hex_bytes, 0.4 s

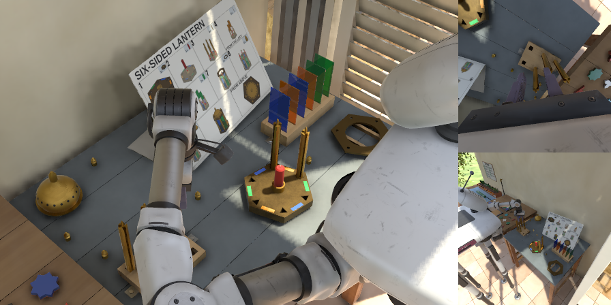R -83 889 742, 0 100 0, 0 0 -100, 36. Base. Camera 1123, 1 72 69, 100 -1 0

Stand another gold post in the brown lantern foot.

6ED95392F7EC80E767AC8800800800
